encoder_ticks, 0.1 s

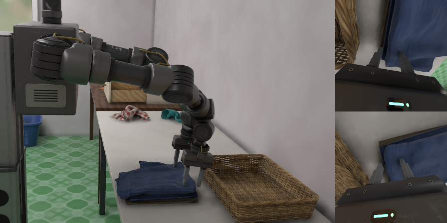R joints 82 -3 -124 57 -61 18 65, 555 -75 59, -14 0 -99, -99 2 14, 46. L joints 84 0 -127 60 -58 19 -116, 558 99 59, -14 0 -99, -99 1 14, 46. Torso joints 801. Base. Camera 166 -1361 666, 21 95 -24, 98 -20 6
2984,2019,637,2692,1356,2257,2786,46,3000,2051,607,2732,1389,2262,730,46,801,0,0,2048

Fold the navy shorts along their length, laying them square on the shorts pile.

3010,2038,657,2752,1346,2225,2816,46,3020,2075,644,2788,1366,2219,747,46,801,0,0,2048
